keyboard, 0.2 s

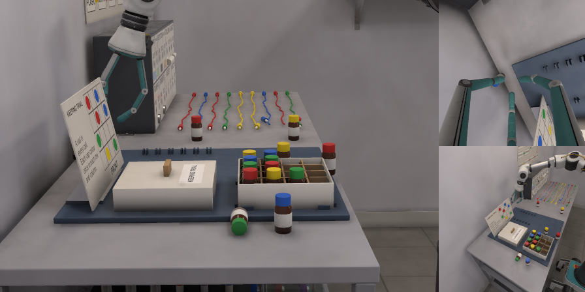R -258 300 1474, -32 95 -2, 54 16 -82, 39, tips 0 -26 199, 22 13 199, -22 13 199. Base. Camera 403, -1 25 97, 100 2 0

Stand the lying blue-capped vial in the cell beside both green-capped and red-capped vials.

> a24 f5 s2 e2 j1 x1
